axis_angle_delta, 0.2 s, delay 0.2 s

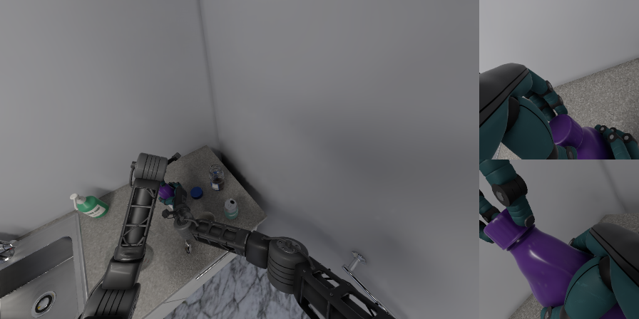R 612 270 152, 42 83 -37, 89 -45 0, 49, tips 16 21 124, 23 84 126, 5 86 125, -11 85 121. L 612 260 252, 0 0 -100, -67 -75 -1, 39, tips 15 -22 124, 24 -74 125, 7 -78 125, -10 -40 66. Base. Camera 235 -12 808, 62 -10 -78, -15 -99 0

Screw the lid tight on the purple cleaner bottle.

right position: 0.0 -0.1 -0.4; rotation: 0.82 0.56 -0.13 0.3; gripper: 3.4; thumb: 0.1 4.0 -1.5; index: -0.2 -2.6 -0.5; middle: 0.0 -1.4 -0.2; ring: 0.1 -0.9 0.0
left position: -0.1 0.0 -0.5; rotation: 0.00 -0.01 -1.00 5.8; gripper: 2.3; thumb: 0.1 -1.4 -0.3; index: -0.1 0.8 -0.1; middle: -0.1 0.7 -0.1; ring: 0.0 0.0 -0.1
base: 0.0 0.0 0.0
